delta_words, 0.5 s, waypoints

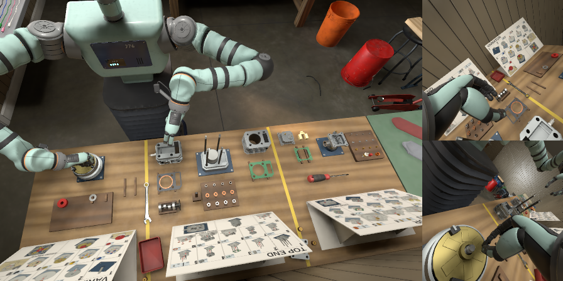R -456 868 313, 6 100 1, 92 -5 38, 4, tips 14 27 104, 15 50 105, 5 38 52. L -119 686 355, -26 97 1, 3 0 100, 30, tips 13 -18 105, 18 -61 105, 4 -60 105. Base. Camera 965, 4 89 44, 100 -5 0

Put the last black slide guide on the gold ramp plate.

R left 1 down 1 near 3 ccw 34 close 4t502515495i501485494m500500500 L right 0 tipaway 0 open 1t500500500i500500500m500499500 B500500500
